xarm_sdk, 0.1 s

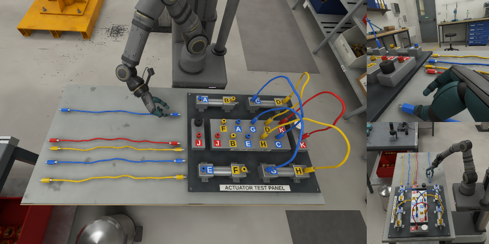R 396 -114 859, -1 79 -61, 100 1 0, 12, tips 13 22 104, 13 57 105, 6 37 62. Base. Camera 755 -71 1482, -45 4 -89, -2 100 5
arm.set_servo_cartesian([396.0, -114.2, 859.4, 179.9, -52.2, 90.9])
arm.set_gripper_position(126)
arm.move_thumb(12.8, 22.2, 104.3)
arm.move_index(12.7, 56.6, 105.3)
arm.move_middle(5.6, 36.9, 62.0)
base.move(0.0, 0.0, 0.0)

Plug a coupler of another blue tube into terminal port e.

arm.set_servo_cartesian([395.5, -109.2, 854.3, 182.3, -52.2, 89.0])
arm.set_gripper_position(128)
arm.move_thumb(12.8, 22.4, 104.3)
arm.move_index(12.2, 57.3, 105.5)
arm.move_middle(5.5, 36.8, 61.5)
base.move(0.0, 0.2, 0.0)
